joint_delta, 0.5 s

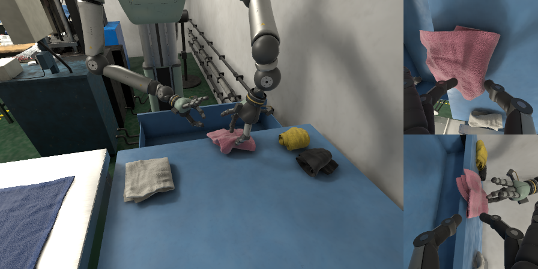R joints 11 15 -78 85 35 -7 23, 469 135 872, 78 59 -21, 18 12 98, 30, tips 0 -25 145, 23 102 129, 0 23 146, -23 103 129. L joints 82 24 -115 46 -60 32 -59, 640 228 906, -10 -31 -94, 99 1 -11, 45, tips 0 33 145, 23 -101 131, 0 -30 146, -23 -102 129. Torso joints 861. Base. Camera 1197 2 1378, -77 14 -62, 20 98 -2

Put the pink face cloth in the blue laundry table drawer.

R500500500500500500499500t500500500i500501499m500500500r500500500 L532560537591483458530499t500500500i500498498r500500500
